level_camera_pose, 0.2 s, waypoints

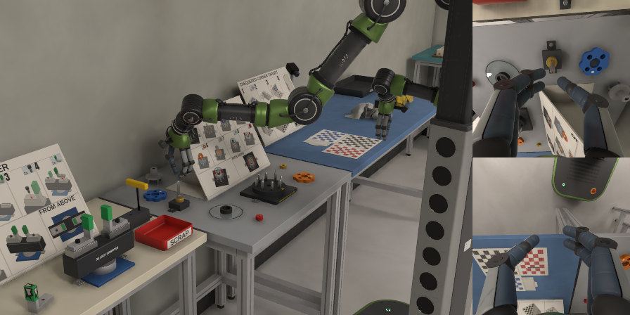R 579 722 2232, 0 100 0, -49 0 -87, 36, tips 0 -27 146, 12 26 146, -12 26 146. L -185 727 1843, 0 100 0, -74 0 68, 18, tips 0 18 146, 12 -17 147, -12 -17 147. Base. Camera 856, 0 35 94, 100 0 0
R645681808500600500451500413036t500500500i500500500m500500500 L454682711500600500426500568018t500500500i500500500m500500500 B500500500

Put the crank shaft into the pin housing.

R645681808500600500451500413037t500500499 L454686712500600500429500571018
